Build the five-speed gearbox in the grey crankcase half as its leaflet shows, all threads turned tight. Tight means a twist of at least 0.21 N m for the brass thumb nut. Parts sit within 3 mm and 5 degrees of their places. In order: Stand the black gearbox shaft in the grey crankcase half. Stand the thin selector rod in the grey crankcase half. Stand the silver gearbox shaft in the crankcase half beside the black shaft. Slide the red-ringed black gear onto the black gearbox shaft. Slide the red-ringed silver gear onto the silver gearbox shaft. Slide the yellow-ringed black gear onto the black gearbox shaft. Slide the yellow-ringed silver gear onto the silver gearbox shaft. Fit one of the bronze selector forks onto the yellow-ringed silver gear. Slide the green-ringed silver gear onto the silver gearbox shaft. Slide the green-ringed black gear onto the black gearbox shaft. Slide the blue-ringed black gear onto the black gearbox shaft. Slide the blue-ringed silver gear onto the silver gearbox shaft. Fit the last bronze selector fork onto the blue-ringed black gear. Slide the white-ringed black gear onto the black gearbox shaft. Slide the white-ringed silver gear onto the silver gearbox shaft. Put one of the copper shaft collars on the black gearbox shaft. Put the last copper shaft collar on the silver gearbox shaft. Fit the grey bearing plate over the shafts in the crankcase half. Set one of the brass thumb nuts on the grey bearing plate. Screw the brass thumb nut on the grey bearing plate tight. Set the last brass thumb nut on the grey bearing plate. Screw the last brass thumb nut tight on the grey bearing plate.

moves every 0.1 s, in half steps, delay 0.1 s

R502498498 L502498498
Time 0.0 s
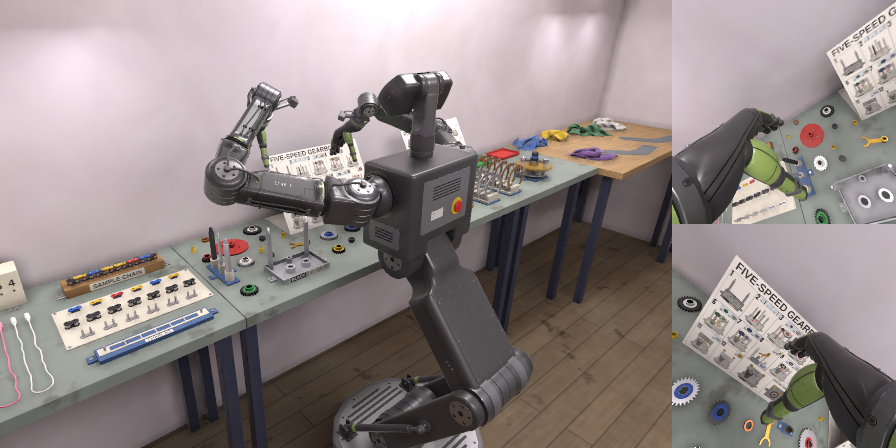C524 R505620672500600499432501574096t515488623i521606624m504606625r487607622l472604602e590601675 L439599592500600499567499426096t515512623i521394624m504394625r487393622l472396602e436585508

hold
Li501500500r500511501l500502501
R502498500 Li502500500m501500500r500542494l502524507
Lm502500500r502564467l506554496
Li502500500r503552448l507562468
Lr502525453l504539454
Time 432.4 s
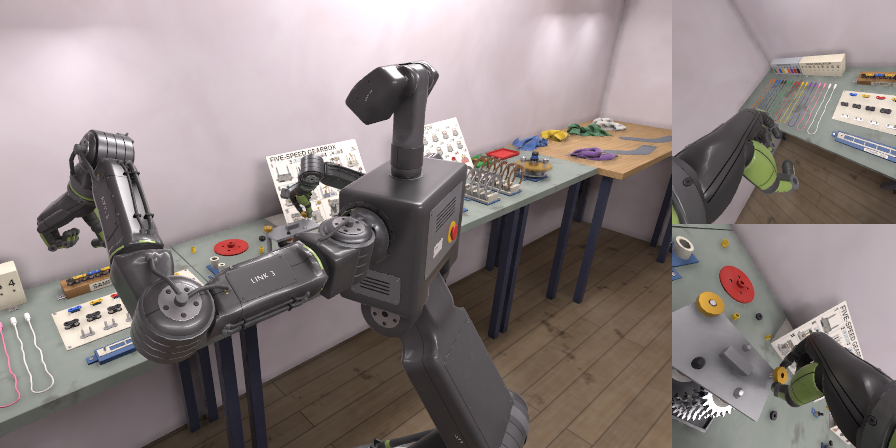C524 R473646601524594525432499573012t515528624i515565626m507545563r489542556l478542551e545628597 L385594441500599517600500499023t517480607i516427608m506456574r490460566l478461560e447585377

R504506500
R504508500
R504508500
R504506500
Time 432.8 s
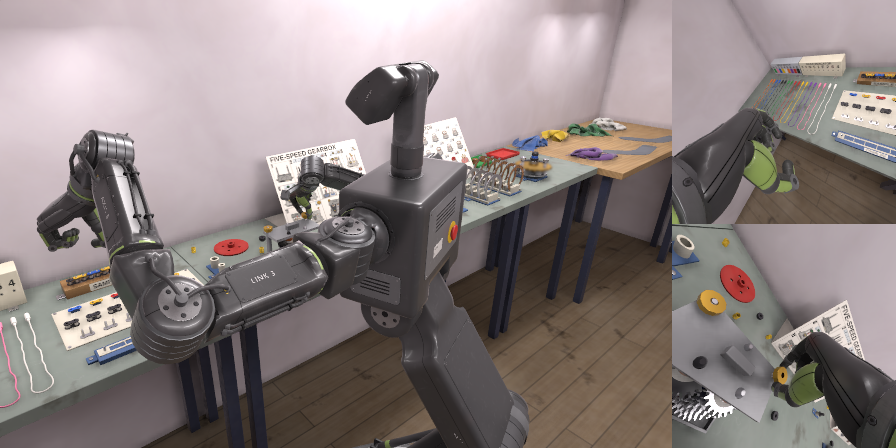C524 R473647601524594525432499573012t515528624i515565626m507545563r490543556l478542551e546629597 L385594441500599517600500499023t517480607i516427608m506456574r490460566l478461560e447585377

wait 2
Rt500508498i501490497
Rt500499500i500499500
Rt500498500i500502500
Rt500496500i500504500
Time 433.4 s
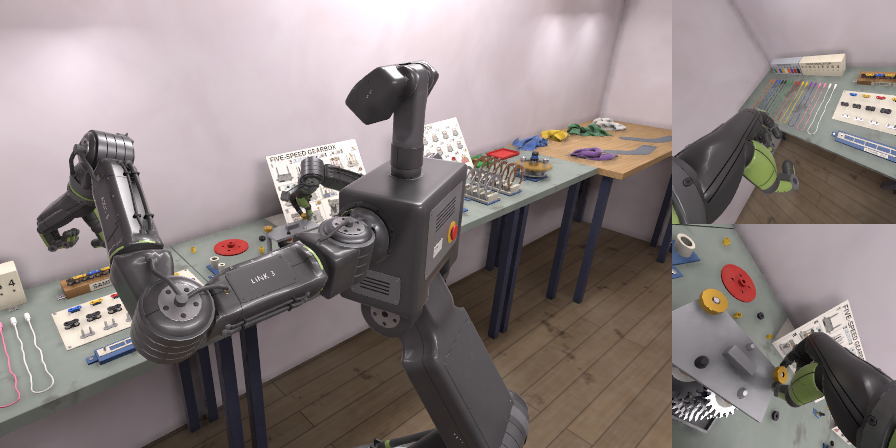C524 R473648601525594525432499573013t515527624i515567626m507545563r490543556l478542551e546629597 L385594441500599517600500499023t517480607i516427608m506456574r490460566l478461560e447585377

Rt500492500i500508499m500500502r500499502l500499501
Rt500494500m500500506r500500504l501498505
Ri500504500m500498507r500499504l500499503
Rm500499507r500497504l501498506
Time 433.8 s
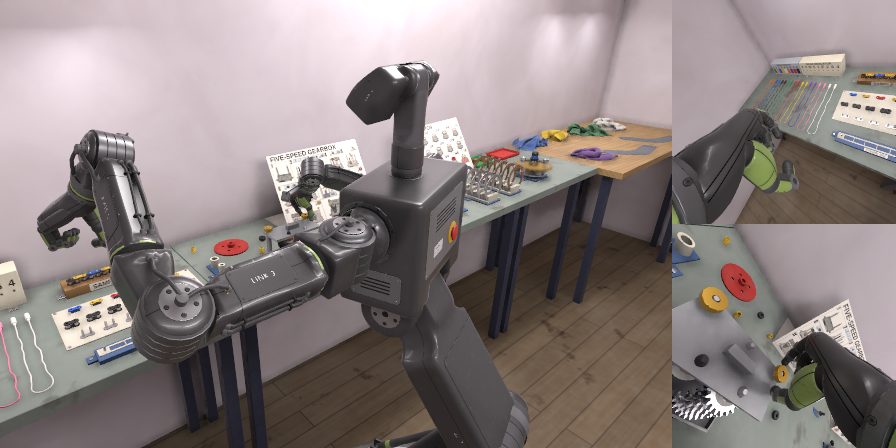C524 R474648601525594524432499573023t515521624i515574625m507544567r490542559l478540554e546629597 L385594441500599517600500499023t517480607i516427608m506456574r490460566l478461560e447585377

R502494500498496502500i500499500m500500506r500498504
R504488502494490506500r500499504
R506484502488484509500r500501503
R506482502484480511500r500500502l500500501e539484512
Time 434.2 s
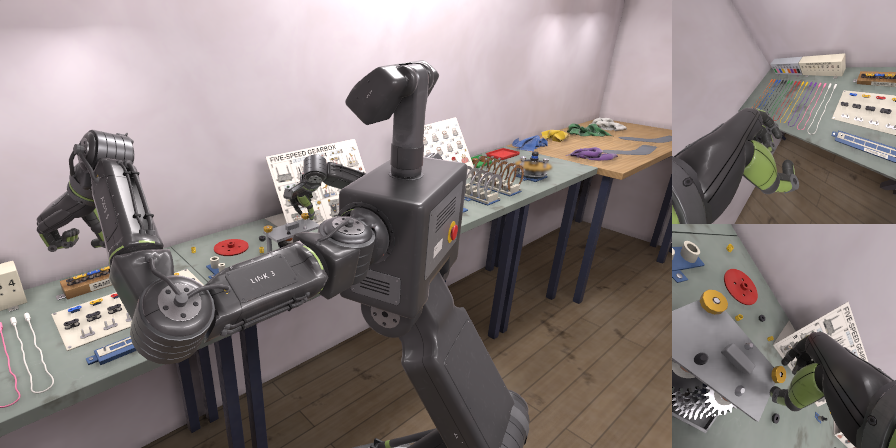C524 R474647601521595523428499570023t515520624i515574625m507544574r490540564l479539558e548629597 L385594441500599517600500499023t517480607i516427608m506456574r490460566l478461560e447585377

R506482504480476511500r500500502
R506480504479474513500
R506482504481476513500l501500501
R506484504481476513500
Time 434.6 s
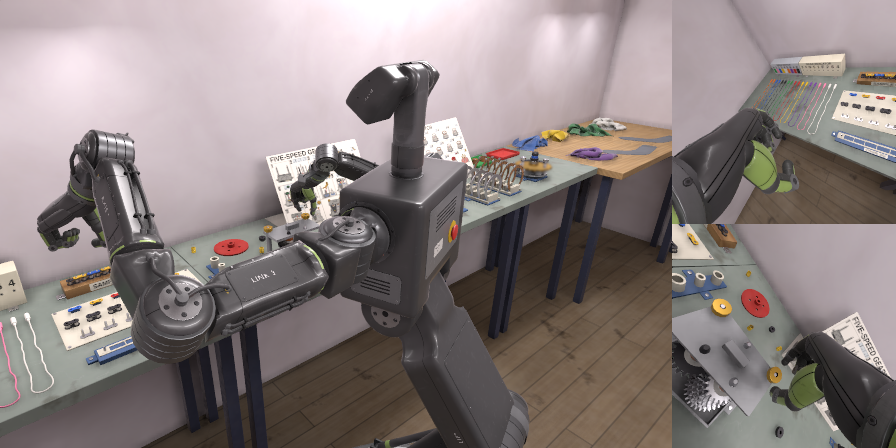C524 R474643601509599512417501556023t515520624i515574625m507544574r490540566l478539559e557625600 L385594441500599517600500499023t517480607i516427608m506456574r490460566l478461560e447585377

R506486502483478513500
R506488502486482511500
R506492502490488506500
hold
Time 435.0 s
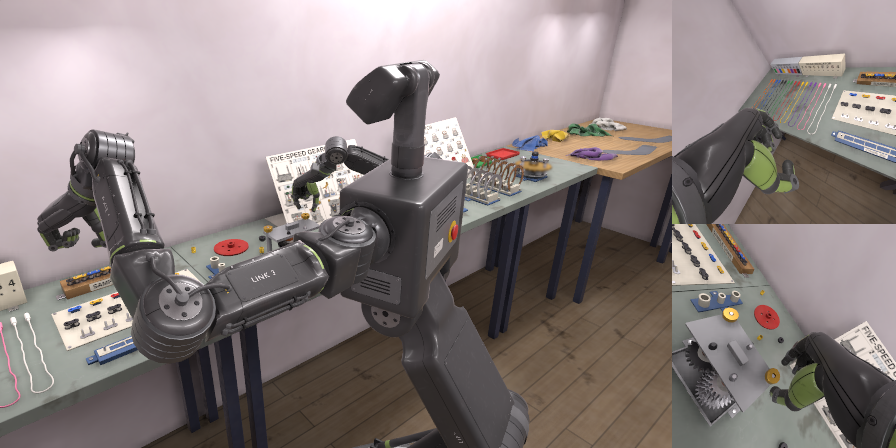C524 R474641601501600501410500543023t515520624i515574625m507544574r490540566l479539560e565623600 L385594441500599517600500499023t517480607i516427608m506456574r490460566l478461560e447585377

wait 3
R502498500
Rt500497501i501504501m499500505
Rt500487502i502513502m499504522
Rt500476501i505524501m498526544
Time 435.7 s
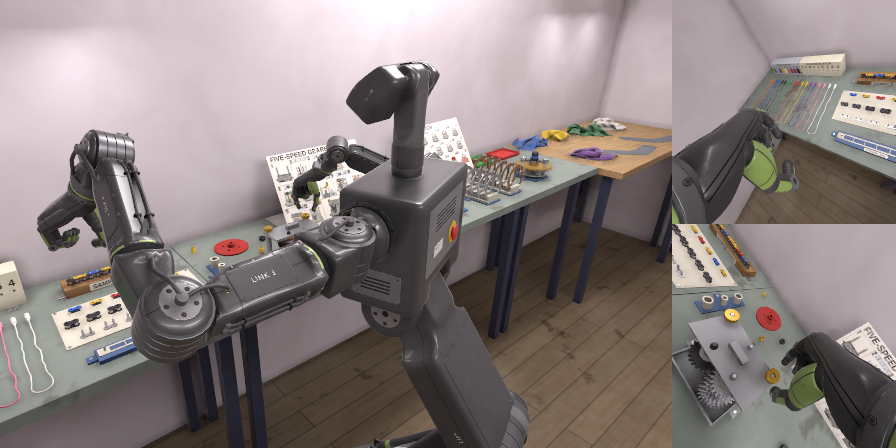C524 R474641601500600500409500542024t515520624i515575625m506544575r490540566l479539560e566623600 L385594441500599517600500499023t517480607i516427608m506456574r490460566l478461560e447585377

Rt501472498i505527498m499549544
Rt501480497i506519497m498553530
Ri505509497m502537508
Rt500496499i503503499m502520500
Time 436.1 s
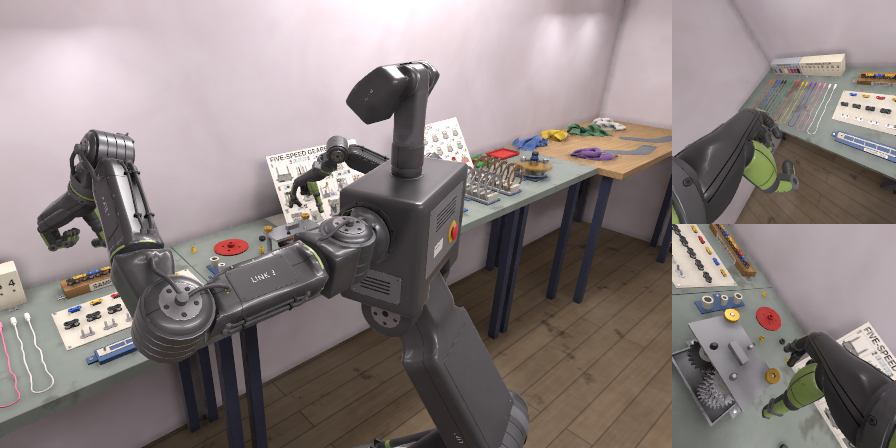C524 R474641601500600500409500542088t515492624i520603625m504586625r490540566l479539560e566623600 L385594441500599517600500499023t517480607i516427608m506456574r490460566l478461560e447585377

hold
R502498500500498502500t500505501i500492501m501494500
R502498500500488500500t500512501i500484501m500488500
R502498500500478500500t500513501i500485501m500488500
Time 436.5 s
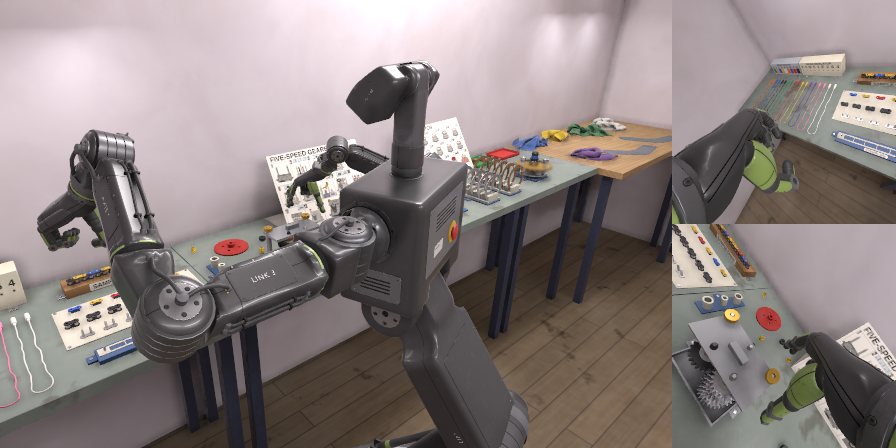C524 R474641601500600500409500542096t515489623i523604625m506604625r490540566l479539560e566623600 L385594441500599517600500499023t517480607i516427608m506456574r490460566l478461560e447585377

R502500500500470500500t500512500i500488500m500488500
R502500500500464500500t500512500i500488500m500488500
R502500500500462500500t500512500i500488500m500488500
R502498502500462500500t500512500i500490500m500489500
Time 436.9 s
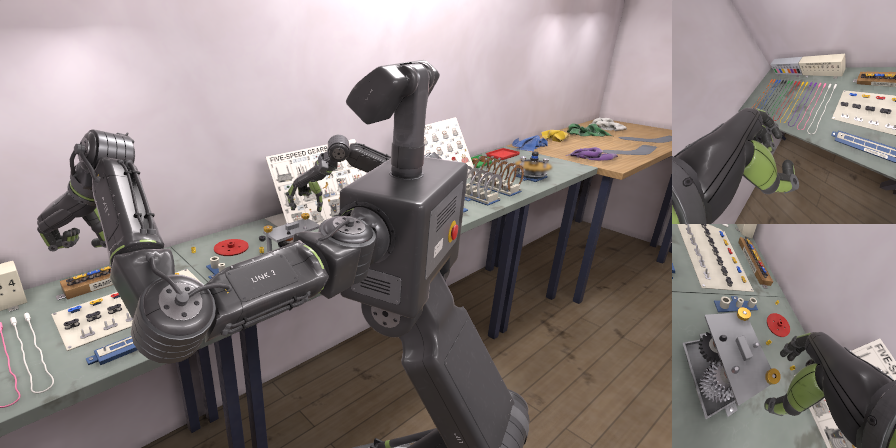C524 R474641601500600500402500522066t515505624i523586625m506587625r490540566l479539560e568622601 L385594441500599517600500499023t517480607i516427608m506456574r490460566l478461560e447585377

R502498500500462500500t500509500i500495500m500495500
R502498500500462502500t500503500i500497500m500496500
R502500500500462500500t500503500m500498500
R502500500500462500500t500501500i500498500
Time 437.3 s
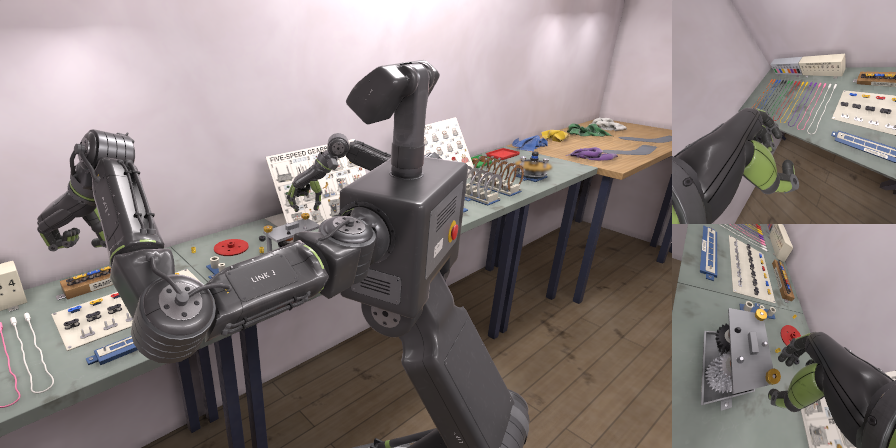C524 R474641601500600500400500493045t515517624i523576625m506577625r490540566l479539560e568621601 L385594441500599517600500499023t517480607i516427608m506456574r490460566l478461560e447585377

R502498500500462500500t500508499i500495499m500495499r500500498l500501498
R504500500500462500500t500503500i500498500m500498500r500499500l500500499
R502500500500462500500t499500500i500501500m500501500l500500501
R502500500500464500500t500497500r500500501l500500501
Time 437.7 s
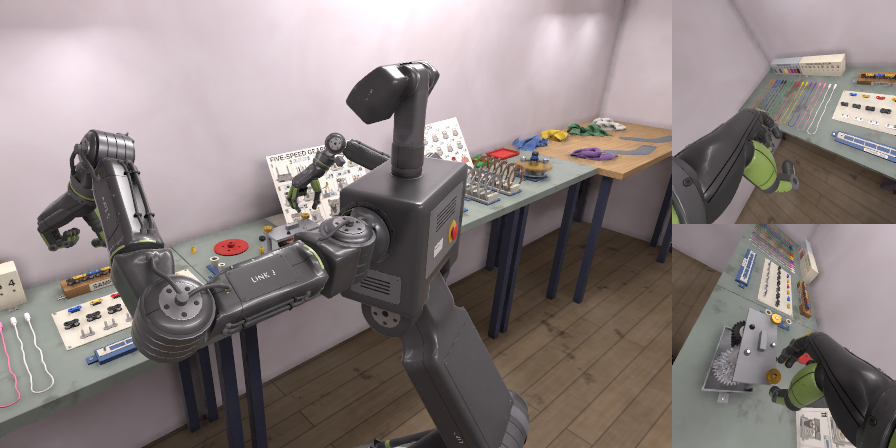C524 R474642601500600500406500465036t515521624i523572625m506573625r490540565l479539559e565621601 L385594441500599517600500499023t517480607i516427608m506456574r490460566l478461560e447585377

R502498500500464500500m500502500
R502498500500462500500t500499500
R502498500500462500500
R502500500502464500500
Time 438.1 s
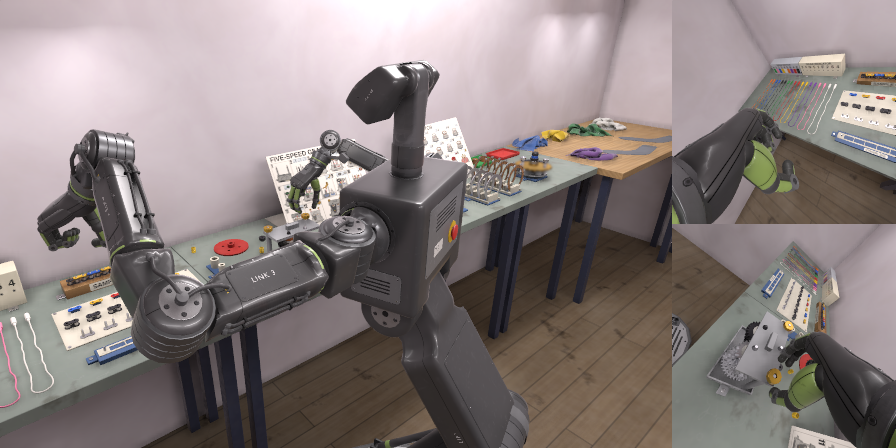C524 R474642601500600500419499441041t515519624i523575625m506576625r490540566l478539560e559621601 L385594441500599517600500499023t517480607i516427608m506456574r490460566l478461560e447585377

R502504500502472500500
R502512500500482500500
R502522500
R504526500500498500500
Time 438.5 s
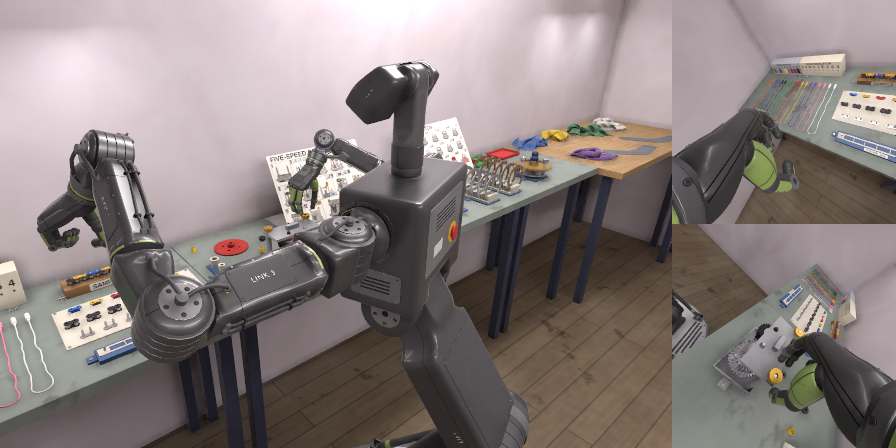C524 R474643602500600500434500425042t515518624i523575625m506576625r490540566l478539560e554621601 L385594441500599517600500499023t517480607i516427608m506456574r490460566l478461560e447585377

R504518500
hold
hold
hold
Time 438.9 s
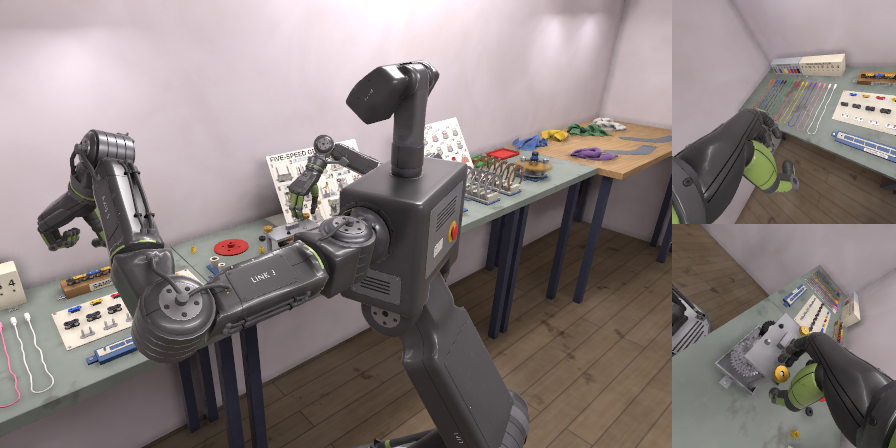C524 R474647602500600500434500425042t515518624i523575625m506576625r490540566l478539560e555623601 L385594441500599517600500499023t517480607i516427608m506456574r490460566l478461560e447585377

hold
R502498500
hold
R500504500
R498508498t500505500i500496500m500495500
R498506498
Rt500505500i500496500
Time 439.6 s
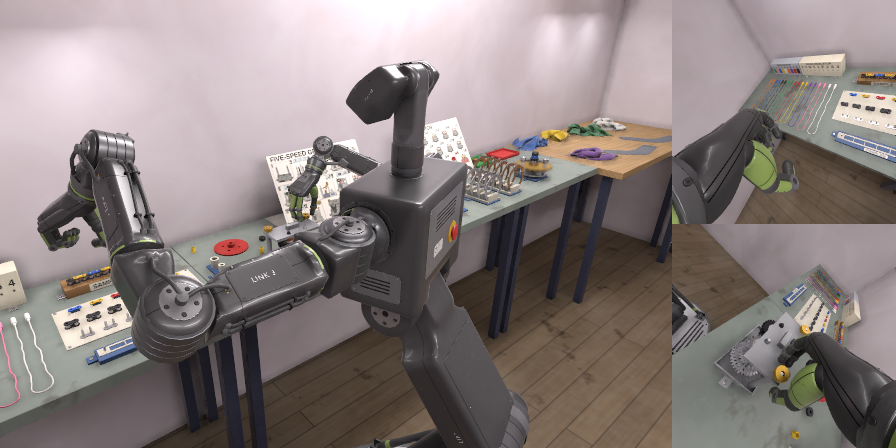C524 R474649601500600500434500425038t515520624i523573625m506573625r490540566l478539560e554623601 L385594441500599517600500499023t517480607i516427608m506456574r490460566l478461560e447585377

Rt500504500i500496500m500495500
Rt500504500i500496500
Rt500504500i500496500m500495500
Rt500504500i500496500m500495500
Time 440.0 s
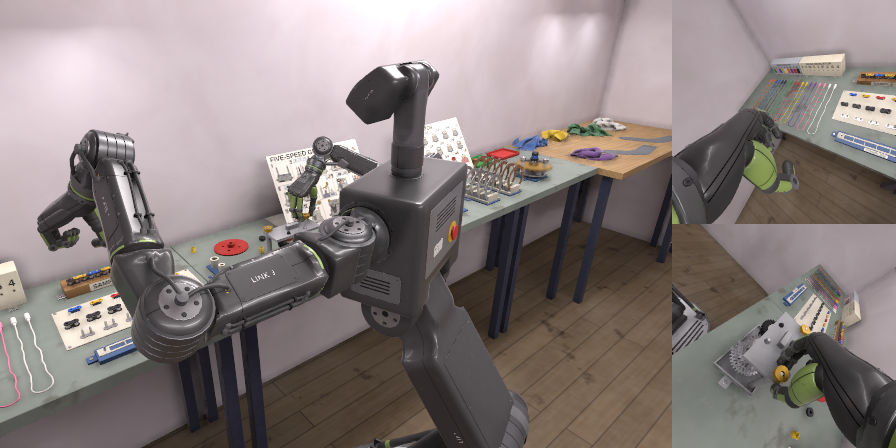C524 R474649601500600500434500425027t515526624i523568625m506568625r490540566l478539560e554623600 L385594441500599517600500499023t517480607i516427608m506456574r490460566l478461560e447585377

Rt500504500i500496500m500495500
Rt500499500i501500500m501500500
Rt500507498i500497499m500497498r500500499l500500499
Rt501516495i499493498m500493497r500500497l501500497
Rt502522493i498490497m499490496
Rr500500497
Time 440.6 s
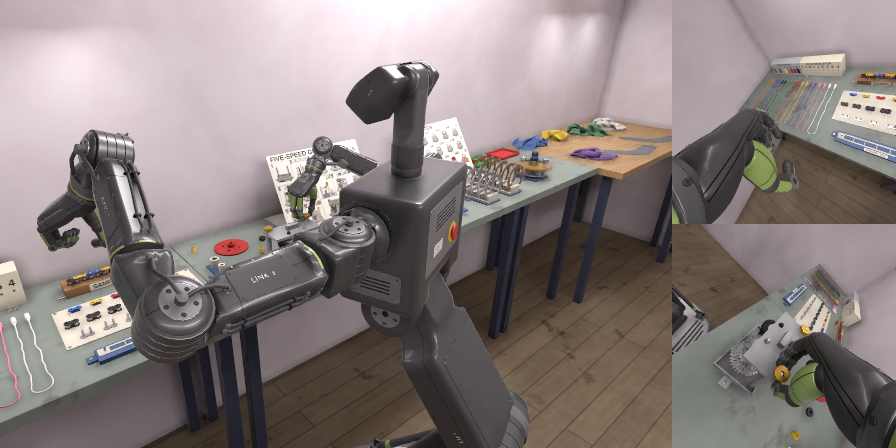C524 R474649602500600500434500425022t515529624i524566625m506565625r490540565l478539558e554623600 L385594441500599517600500499023t517480607i516427608m506456574r490460566l478461560e447585377

Ri499490497m500490496r500500497l501500498
R502498500500506500500l501500498
R502500500500540500500r500500497l500500498
R504500498500578500500i498490497r500500497l500500498
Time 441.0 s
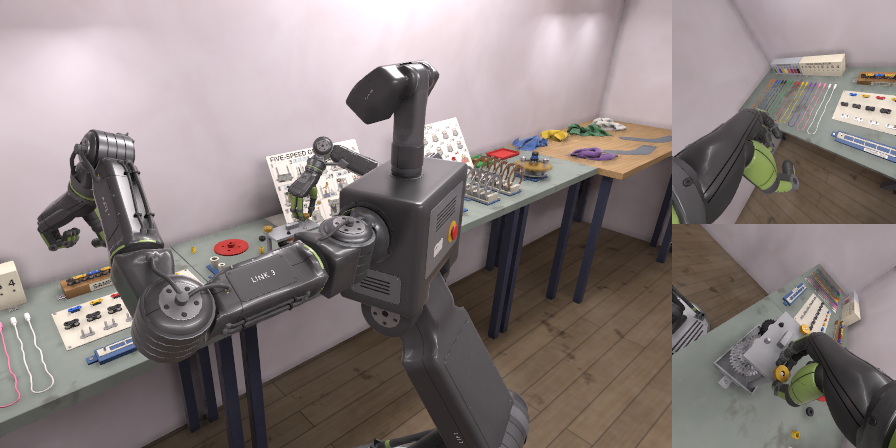C524 R474649602500600500433500426020t515530624i524565625m506565625r490540561l479539555e554623600 L385594441500599517600500499023t517480607i516427608m506456574r490460566l478461560e447585377

R504500498500596500500
R504500498500598502500r500501497l500501498
R502500498500598502500
R502502498500598500500
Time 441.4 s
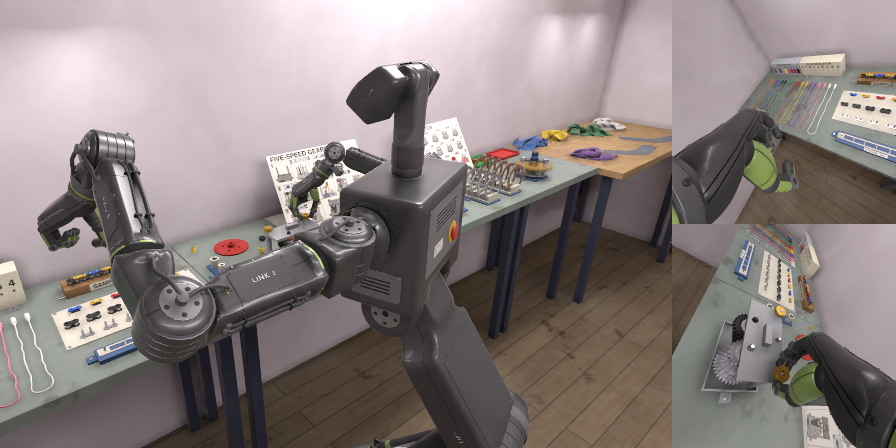C524 R474649601500600500402500480020t515530624i524565625m507565625r490540559l479540553e568623600 L386593441500599517600500499023t517480607i516427608m506456574r490460566l478461560e447585377

R502502498500600500500t503519494r500501499l500501499
R500500498500600502500e461536488
R500500498500598502500
R500500498500592500500t504520494r499501499l500501499
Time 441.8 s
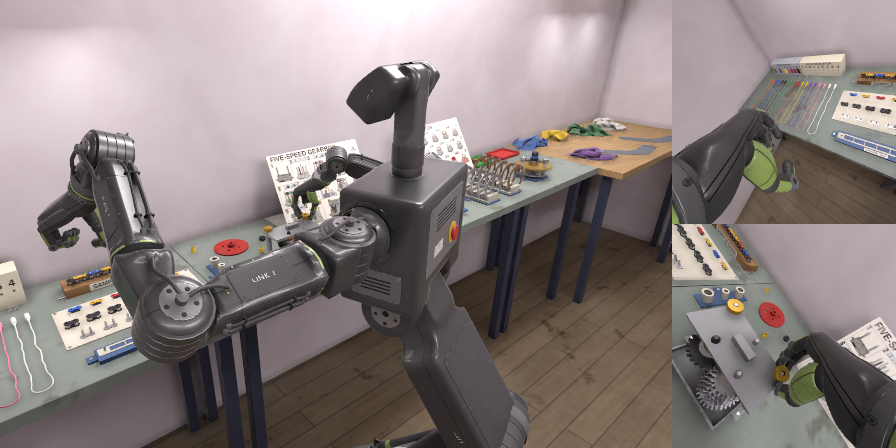C524 R474649601500600500414500551020t515529624i524565625m507565625r490541557l478541552e567627599 L385594441500599517600500499023t517480607i516427608m506456574r490460566l478461560e447585377

R500500498500560500500
hold
hold
R502500500500500498500
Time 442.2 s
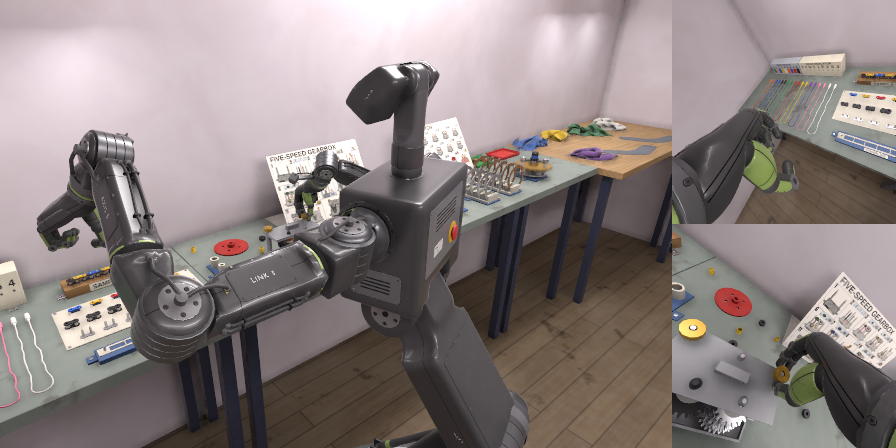C524 R474649601499600500444499583020t515529624i524565625m507565625r490542556l478542551e557632596 L385594441500599517600500499023t517480607i516427608m506456574r490460566l478461560e447585377

hold
Rt503514496i499494498m499493497r500501500
hold
Rt504517495i499492498m499491497
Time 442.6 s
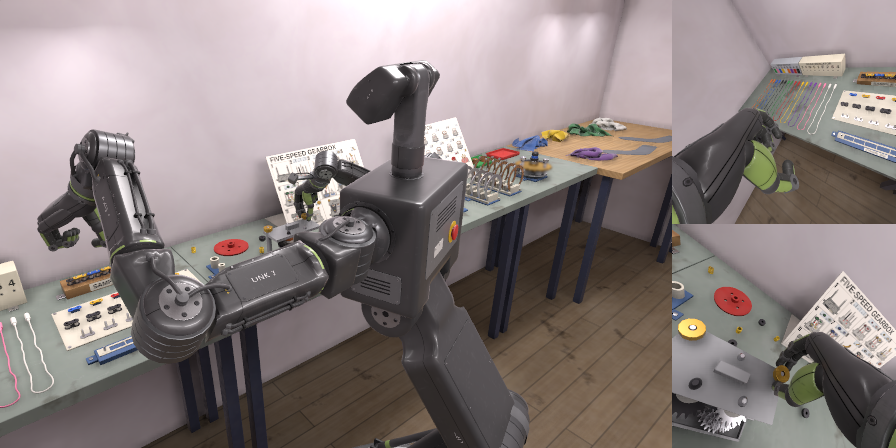C524 R474649601500600500444500583020t515529624i524565625m507565625r490542556l478542551e556632596 L385594441500599517600500499023t517480607i516427608m506456574r490460566l478461560e447585377

R502500500500504500500t504520494i498490498m500490497
R502498500500522500500
R502498500500542502500i498490497
R502498502500554502500e454504494
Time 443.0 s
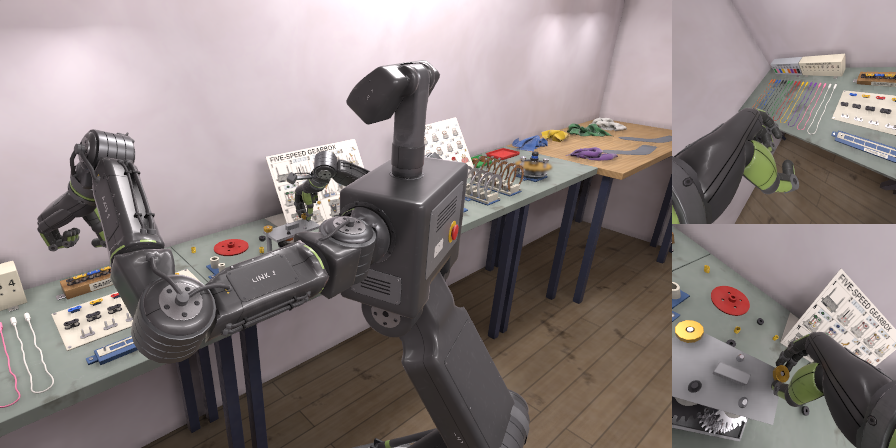C524 R474649601500600500450500586020t516529624i524565625m506564625r490543556l478542551e554632596 L386593441500599517600500499023t517480607i516427608m506456574r490460566l478461560e447585377

R500498500500554500500e465450526
R500498500500550500500e476400549
R504500502500546500500e480386547
R504500504498546500500e473398531
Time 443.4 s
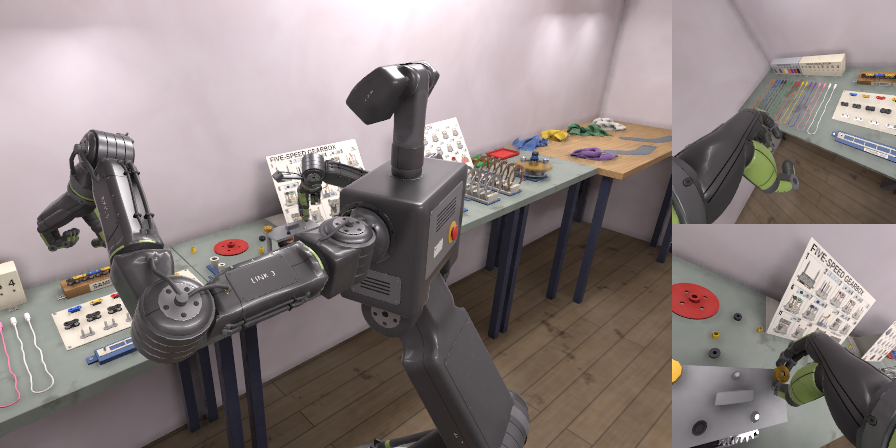C524 R474649601500600500481500598020t515529624i524565625m506564625r490543556l478542551e547623600 L385594441500599517600500499023t517480607i516427608m506456574r490460566l478461560e447585377

R504500504498550500500e467406519
R502500502498560500500e450402508
R502500504500572502500e444410498
R502498504500584502500e437418489
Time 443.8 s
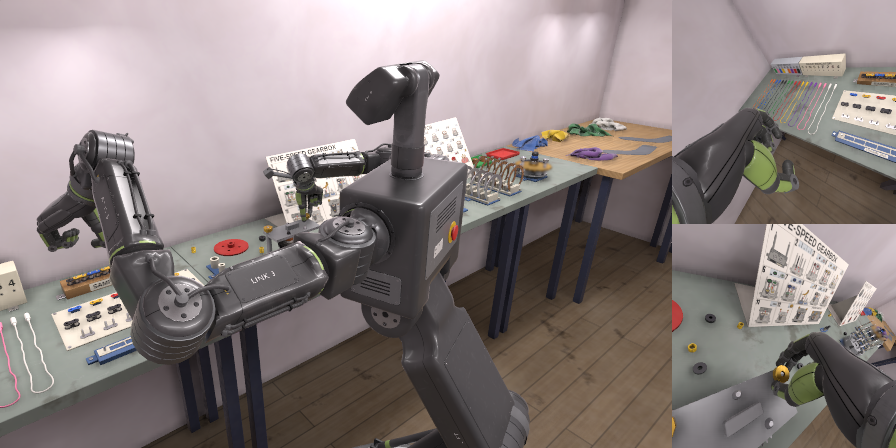C524 R473649601500600500522500598020t516529624i524565625m506564625r490543556l478542551e539602605 L385594440500599517600500499023t517480607i516427608m506456574r490460566l478461560e447585377

R502498504498592500500e437434481 Le498502502
R502498504498598500500e443450476
R502498504500600500500e449466476
R502498504500578500500e467484483
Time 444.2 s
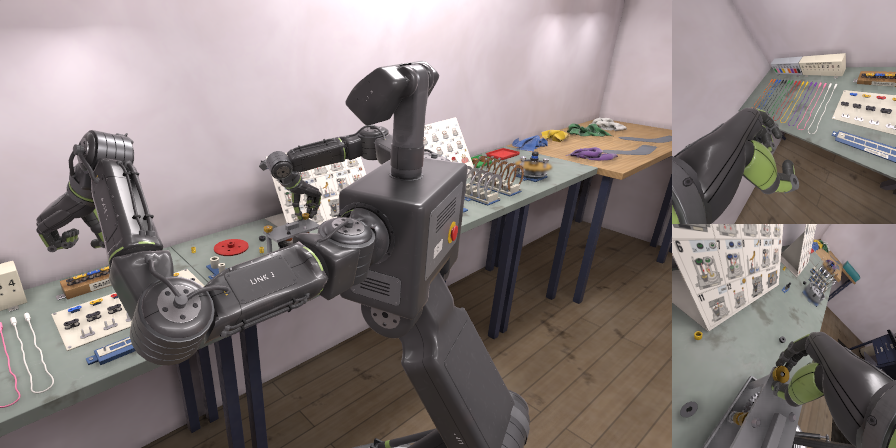C524 R473649601500600500577500564020t516529624i523564625m506564625r490543556l478542551e527588601 L385594440500599517600500499023t517480607i516427608m506456574r490460566l478461560e447586377

R502498502500538500500
R504498502500512502500
hold
hold
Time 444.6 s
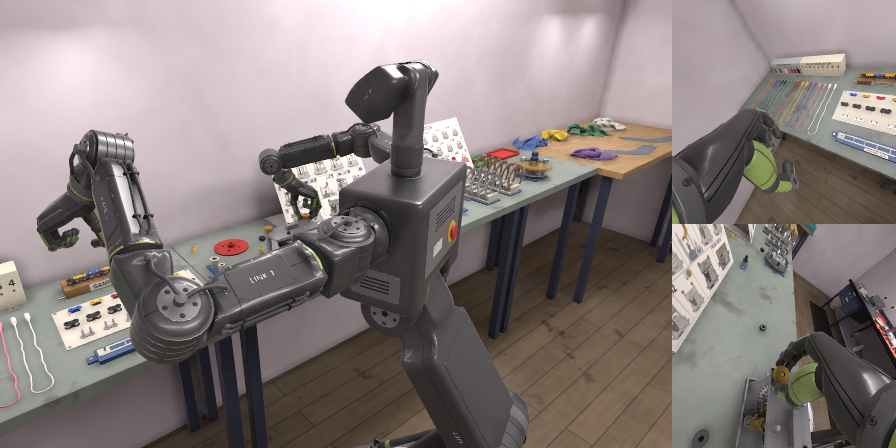C524 R473649601500600501595500532020t515529624i523564625m506564625r490543556l478542551e523586599 L385594441500599517600500499023t517480607i516427608m506456574r490460566l478461560e447585377

hold
Rt502516495i499494498m500493497
Rt501505499i500498499m500498499
Rt500499500i500501500m500501500
Rt500497500i500503500m500503500
Rt500496500i500505500m500505500
Rt500493500i500508500m500509500r500500503l501498503
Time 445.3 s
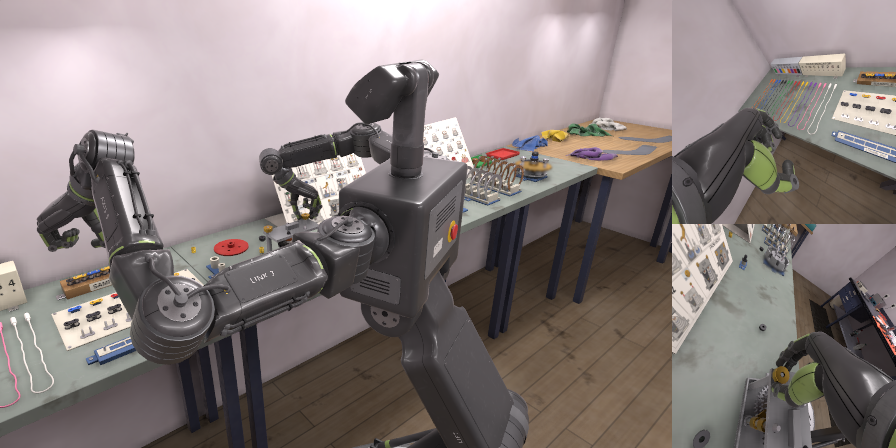C524 R473649601500600501595500532024t515526625i524566625m506565625r490543556l478542551e523586599 L385594441500599517600500499023t517480607i516427608m506456574r490460566l478461560e447585377

Rt500495500i500505500m500507500r500499504l500499503
Rm500503500r500498507l500499504
R502500500500492500500l500499502e498492498
R504500500500454500500r500500504l501497504e512480503
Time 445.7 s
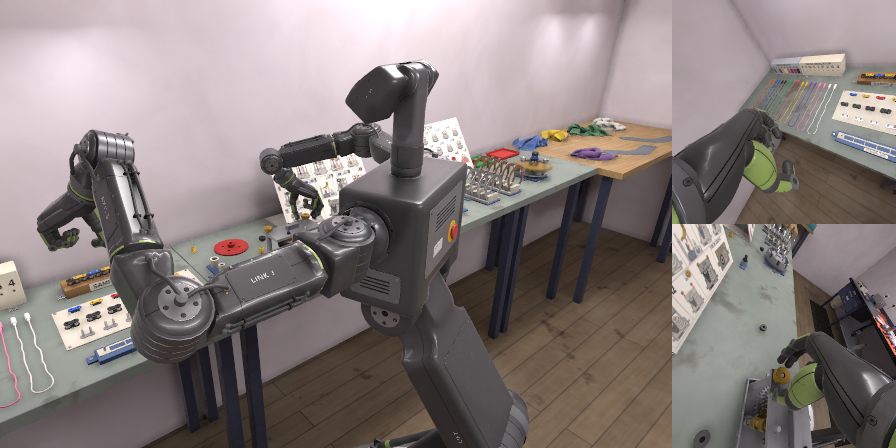C524 R473649601500600500595500532037t515521624i524572625m506573625r490542560l478541554e523586599 L385594441500599517600500499023t517480607i516427608m506456574r490460566l478461560e447585377

R504498498500412500500r500500502l501498503
R506498498500392500500r500500502l501499503e543478516
R504498500500390500500t500501500
R504498502500388498500e569482521
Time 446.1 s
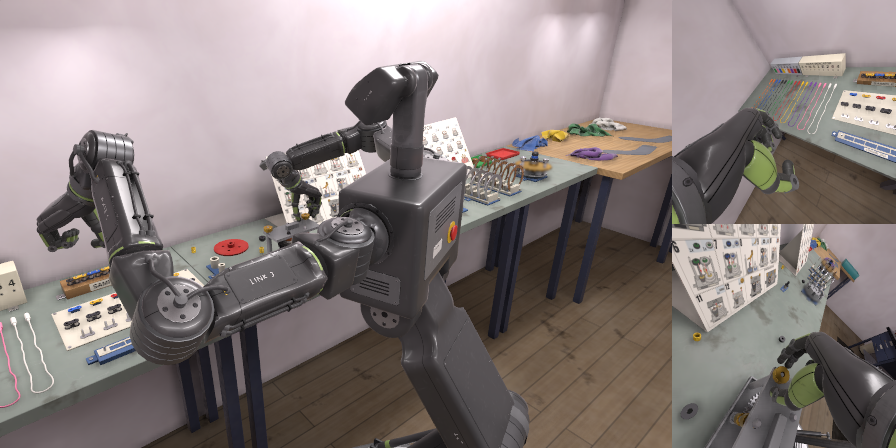C524 R474649601499600500565500576037t515520624i524572625m506573625r490541564l479538558e529581601 L385594441500599517600500499023t517480607i516427608m506456574r490460566l478461560e447585377

R504500502500388498500r500499501l500501501
R504500500500390500500
R504498500500390500500e603504516
R504498502500388500500
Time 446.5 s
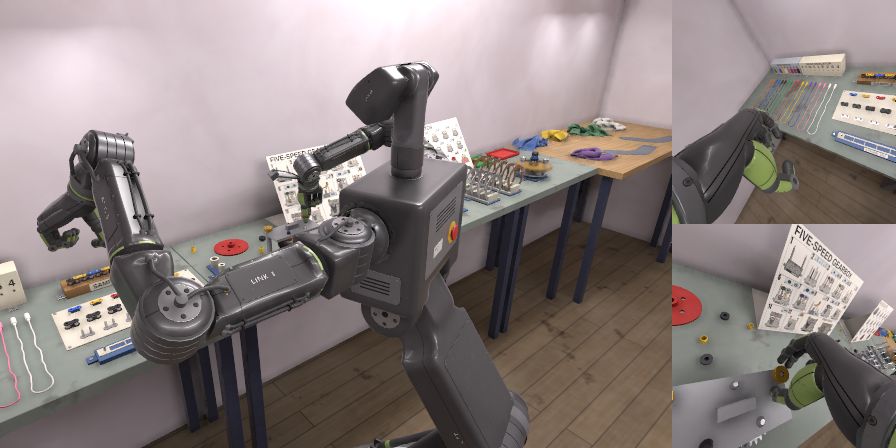C524 R474649601500600500487500599036t515521624i524572625m506573625r490540566l479539559e546580606 L385594441500599517600500499023t517480607i516427608m506456574r490460566l478461560e447585377

R502498502500390502500
R502498502500400502500e584512496
R502498502500412500500
R502498502500420500500
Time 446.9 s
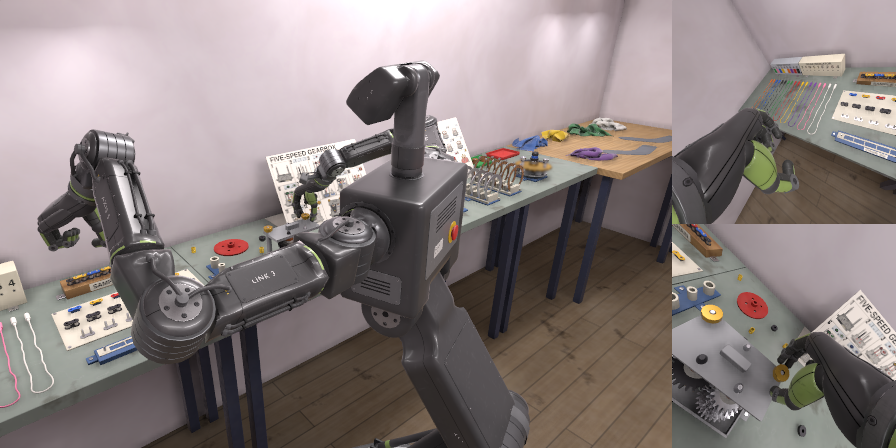C524 R474649601500600500425500567036t515521624i524572625m506573625r490540566l479539559e567582607 L386594441500599517600500499023t517480607i516427608m506456574r490460566l478461560e447586377

R502500502500426500500
R500498502500432502500
R500498502500434502500
R502498502500432500500
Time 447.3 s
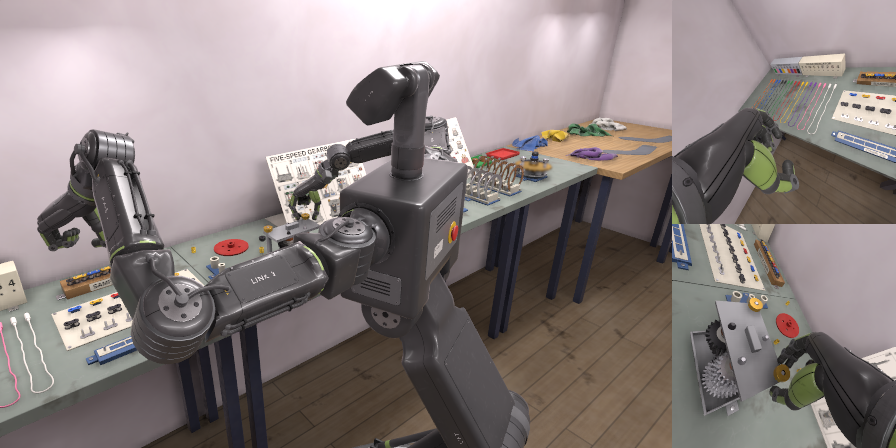C524 R474649601501600500400500509036t515521624i524572625m506573625r490540566l479539559e572583606 L385594441500599517600500499023t517480607i516427608m506456574r490460566l478461560e447586377

R502498502500430500500e482520505
R502498500500430500500t500504500i500498500m500497500e472532507
R502498498500452500500t500505500i500496500m500495500
R502496498500480502500t500505500m500495500
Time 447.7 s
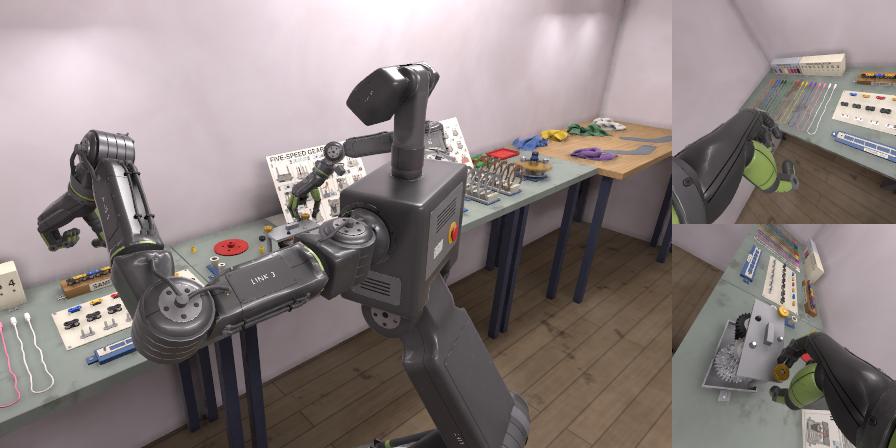C524 R474649602500600500408501460035t515522624i524572625m506572625r490540566l479539559e569587607 L385594441500599517600500499023t517480607i516427608m506456574r490460566l478461560e447586377

R502498498t500505500i500497500m500495500
Rt500504500i500496500m500495500
Rt500504500m500495500
Rt500504500i500496501m500500499
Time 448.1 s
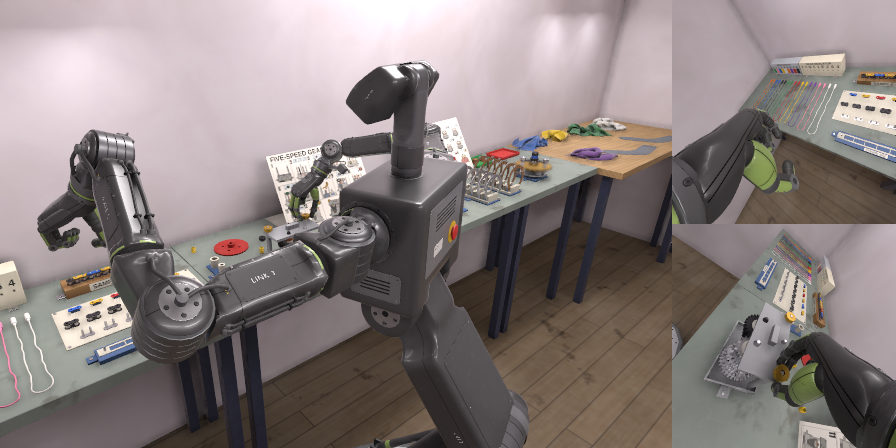C524 R474649602500600500412500452024t515528624i524568625m506567626r490540566l479539559e568588607 L385594441500599517600500499023t517480607i516427608m506456574r490460566l478461560e447585377

Rt500505499i500499500m500497499
Rt501513496i499495498m500493497r500500497l500500498
Rt501516495i499493498m500491497l501500497
Rt501513496i499494498r500500497
Rt501514496i499493498m500491497r500500497l501501498
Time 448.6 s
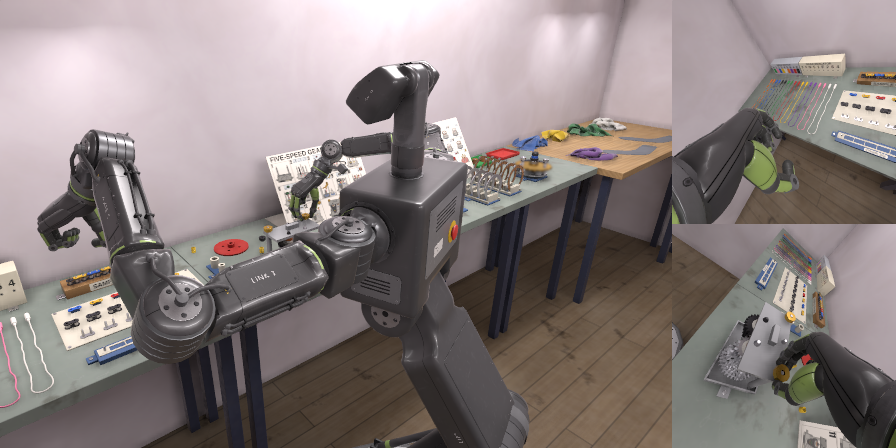C524 R474649602500600500412500452021t515530624i524567625m506566625r490540564l479539558e568588607 L385594441500599517600500499023t517480607i516427608m506456574r490460566l478461560e447585377

Rr500500497l501501498
R502498500500524500500l500500498
R504498500500552498500r500500497l500500498
R504498500500568500500
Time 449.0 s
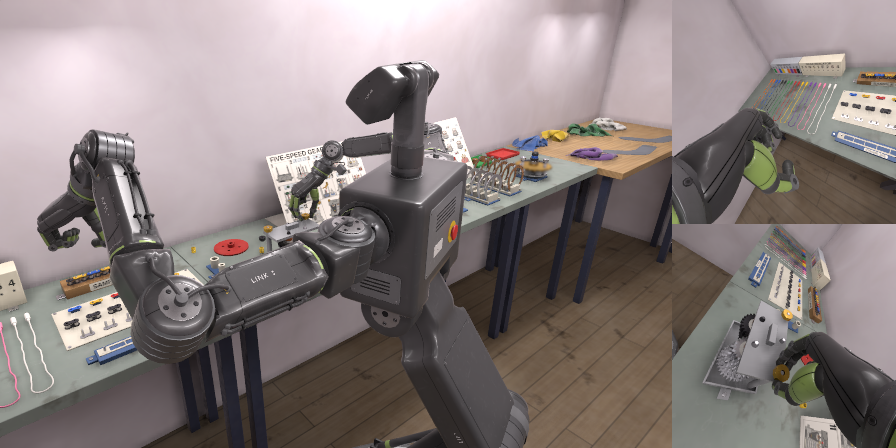C524 R474649602500600500407500463020t515530624i524566625m507565625r490540561l479540555e569588607 L385594441500599517600500499023t517480607i516427608m506456574r490460566l478461560e447585377

R504500500500572500500i499492498r500501497l500501498
R504498500500572500500t502516495m499490497l500501498
R502500500500572500500t502518494i498491497m499489496r500501498
R502500500500576500500t503520493i498490497m499488496r500501499l500501498
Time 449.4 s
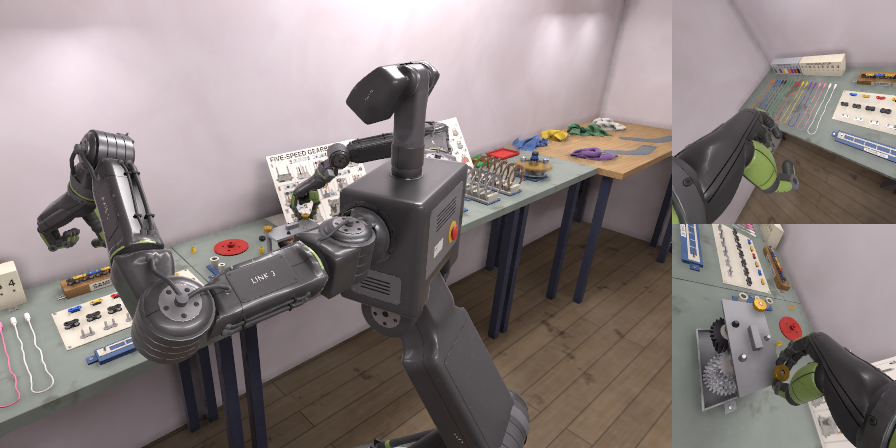C524 R474649602501600500400501507020t515530624i525566625m506565625r490540558l478541552e573587606 L385594441500599517600500499023t517480607i516427608m506456574r490460566l478461560e447585377

R502498500500582502500m500489496r500501499
R502498500500588502500r500501499
R502498500500598502500t502520493r500501499
R502498502500608500500
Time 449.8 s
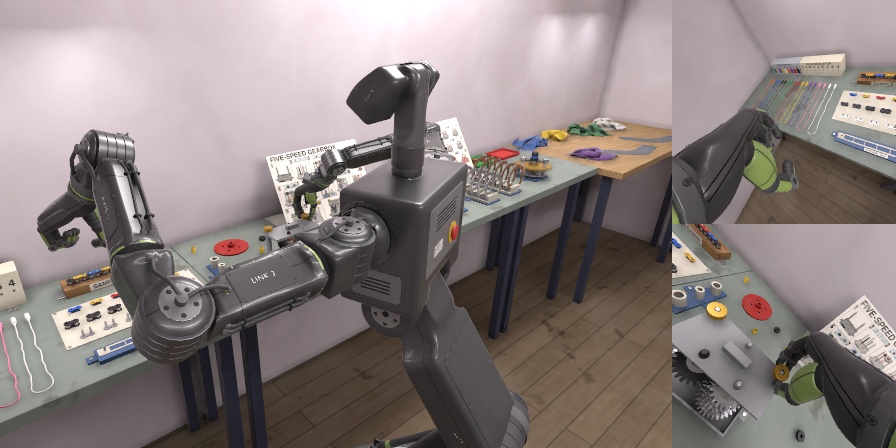C524 R474649601500600500427500569019t516531624i524566625m506564625r490542556l478542551e568587607 L385594441500599517600500499023t517480607i516427608m506456574r490460566l478461560e447585377

R500498502500614500500e388492497
R500498502500614500500
R502496502500614500500
R502498502498612500500e403484476
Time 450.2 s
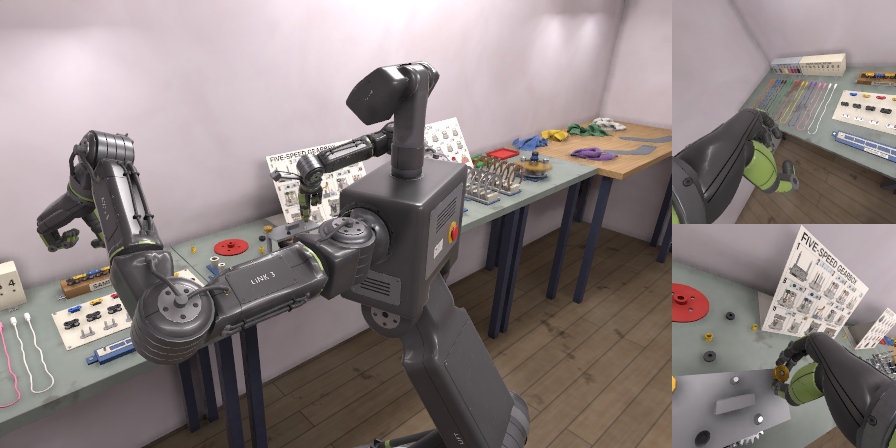C524 R474649601500600500501500600019t515530624i524565625m506564625r490542556l478542551e546587607 L385594440500599517600500499023t517480607i516427608m506456574r490460566l478461560e447586377

R502498502498612500500e411456470
R502496502500614500500e416446464
R502496502500614500500e430452463
R502496502498606500500e447468468
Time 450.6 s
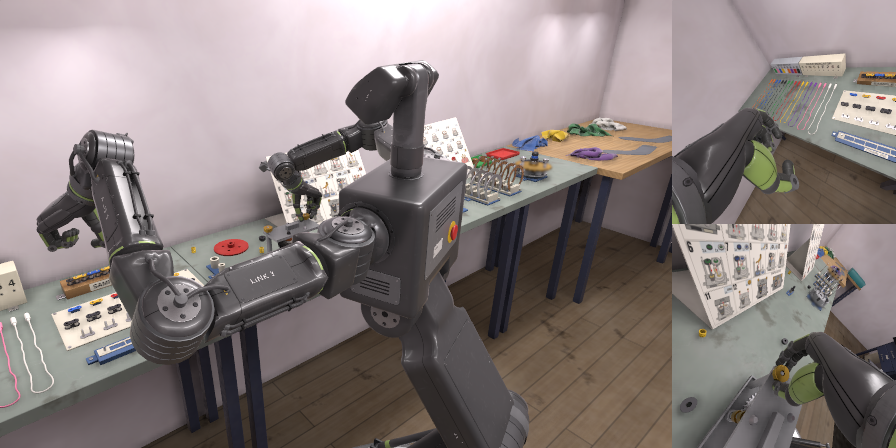C524 R474649601500600501574500567019t515530624i524565625m506564625r490542556l478542551e528580601 L385594441500599517600500499023t517480607i516427608m506456574r490460566l478461560e447585377

R504496502498568502500
hold
R504496502498506500500
hold
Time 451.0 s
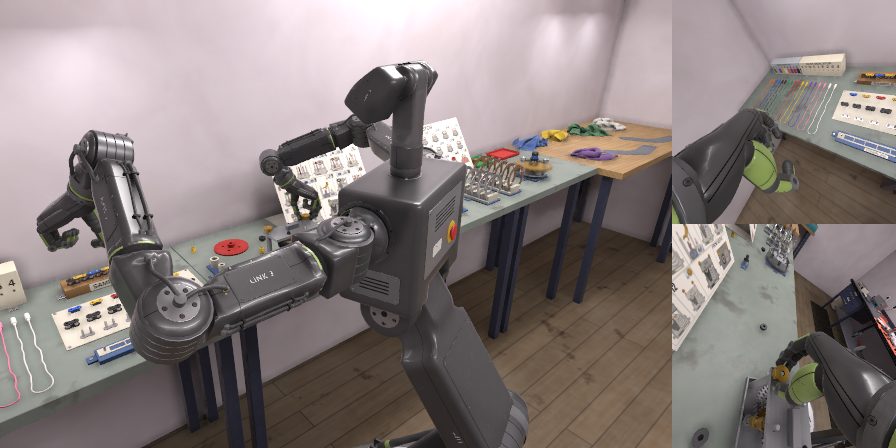C524 R473649601500600501594500533020t515530624i524565625m506564625r490542556l478542551e521577597 L385594441500599517600500499023t517480607i516427608m506456574r490460566l478461560e447585377

hold
R504496502500500502500
hold
hold
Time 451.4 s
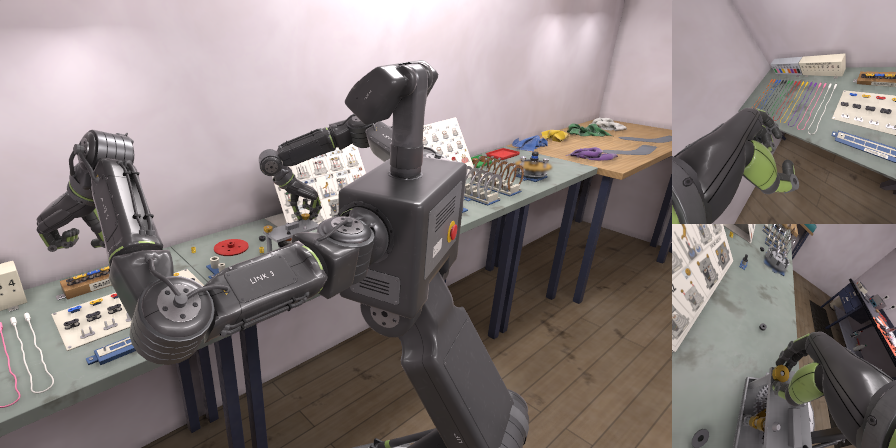C524 R473649601500600501594500533019t515530624i524565625m506564625r490542556l478542551e520577597 L385594441500599517600500499023t517480607i516427608m506456574r490460566l478461560e447585377

Rt503517495i498493498m500493497r500501500
Rt501506498i499498499m500498499
Rt500499500i500501500m500501500r500499500
Rt500497500i500503500m500503500r500499500
Rt500496500i501505500m500505500
